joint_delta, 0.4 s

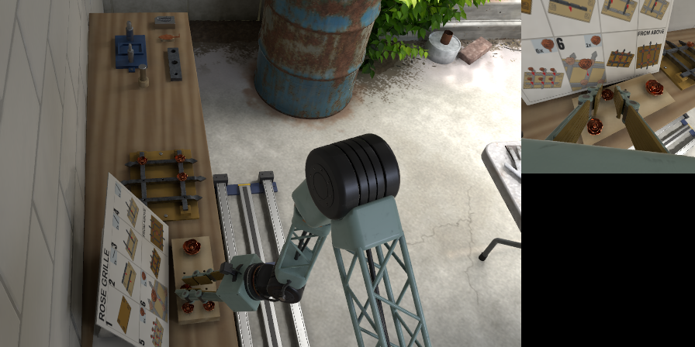R joints -15 45 132 133 45 3, 696 363 794, 37 64 -67, 87 -50 0, 30. Torso joints 31. Base. Camera -32 452 2185, 61 -20 -77, -17 -98 11

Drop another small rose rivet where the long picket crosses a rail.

R500488501492493511470
